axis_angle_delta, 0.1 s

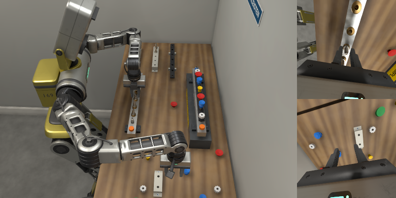R 469 -458 132, 0 0 -100, -99 11 0, 46. L 326 45 84, 0 0 -100, 99 -11 0, 23. Base. Camera 354 -1013 1113, 3 70 -71, 100 -5 -2

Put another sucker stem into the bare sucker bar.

right position: 0.0 0.0 0.0
left position: 0.4 1.1 2.7; gripper: 3.2
base: 0.0 0.0 0.0
